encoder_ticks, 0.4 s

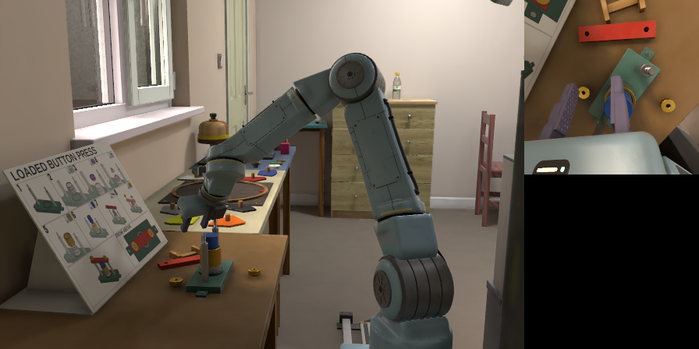R joints 69 26 53 115 -82 39 -112, 509 -282 131, 39 -41 -83, -72 -69 0, 42. Torso joints 459. Camera 216 930 491, 12 -97 -19, -99 -12 -1
2838,2347,2652,3356,1118,2497,775,42,459

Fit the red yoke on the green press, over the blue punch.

2608,2450,2492,3190,1074,2853,1047,42,459
